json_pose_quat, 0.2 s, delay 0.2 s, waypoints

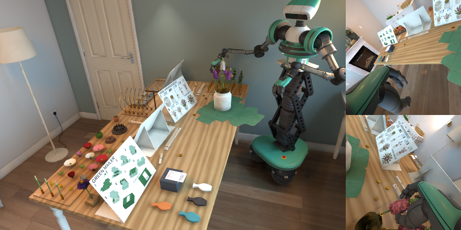R 435 -556 214, -1 0 -100, 99 -11 -1, 36, tips 15 22 124, 24 73 125, 6 73 125, -10 40 66, -22 39 59. L 419 319 325, 0 0 -100, -100 0 0, 28, tips 15 -25 124, 24 -68 126, 6 -69 125, -10 -40 66, -21 -39 60. Base. Camera 1609 1595 1152, -26 -83 -50, -93 35 -9
{"right": {"position": [0.435, -0.556, 0.214], "rotation": [0.004, -0.744, -0.668, 0.001], "gripper": 0.036, "thumb": [0.015, 0.022, 0.124], "index": [0.024, 0.073, 0.125], "middle": [0.006, 0.073, 0.125], "ring": [-0.010, 0.040, 0.066], "little": [-0.022, 0.039, 0.059]}, "left": {"position": [0.419, 0.319, 0.325], "rotation": [0.001, 0.707, -0.707, -0.002], "gripper": 0.028, "thumb": [0.015, -0.025, 0.124], "index": [0.024, -0.068, 0.126], "middle": [0.006, -0.069, 0.125], "ring": [-0.010, -0.040, 0.066], "little": [-0.021, -0.039, 0.060]}, "base": [0.000, 0.000, 0.000]}

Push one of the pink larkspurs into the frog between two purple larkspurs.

{"right": {"position": [0.435, -0.556, 0.215], "rotation": [0.003, -0.745, -0.667, 0.003], "gripper": 0.024, "thumb": [0.015, 0.028, 0.124], "index": [0.024, 0.066, 0.125], "middle": [0.006, 0.067, 0.125], "little": [-0.021, 0.039, 0.059]}, "left": {"rotation": [0.002, 0.704, -0.710, 0.000], "middle": [0.007, -0.068, 0.125], "ring": [-0.010, -0.041, 0.066]}}
